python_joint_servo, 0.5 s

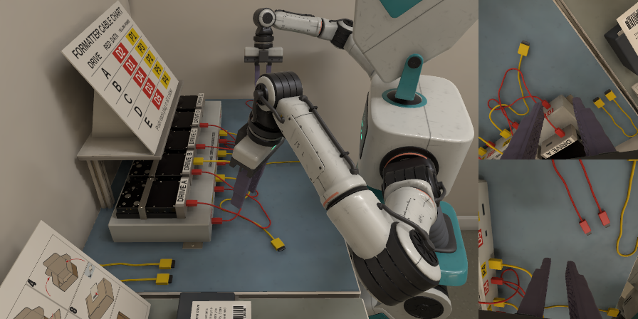R joints 113 53 -97 82 117 -99 -71, 483 -280 131, -6 25 -97, -97 -26 0, 23. L joints 152 70 -114 115 116 -100 30, 377 321 211, 25 -7 -97, 26 97 -1, 44. Torso joints 245. Base. Camera 217 867 722, 24 -77 -60, -96 -29 -1
right.servo_j([1.972, 0.918, -1.686, 1.439, 2.041, -1.726, -1.248])
right.gripper.move(0.023)
left.servo_j([2.647, 1.224, -1.986, 1.999, 2.019, -1.746, 0.519])
left.gripper.move(0.044)
torso.move(0.245)
base.move(0.000, 0.000, 0.000)

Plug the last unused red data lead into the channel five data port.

right.servo_j([1.915, 0.973, -1.692, 1.458, 1.998, -1.848, -1.899])
left.servo_j([2.648, 1.223, -1.986, 1.998, 2.020, -1.747, 0.520])
